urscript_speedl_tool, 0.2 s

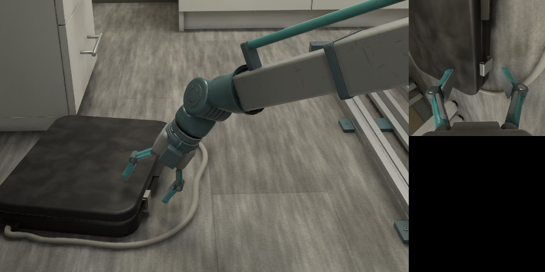R -114 616 942, -53 84 8, 83 54 -12, 78. Camera 689, 0 47 88, 100 0 0

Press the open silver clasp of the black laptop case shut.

speedl(in_tool([0.001, 0.003, -0.195, 0.37, 0.02, -0.01]), a=5)
rq_move(1)
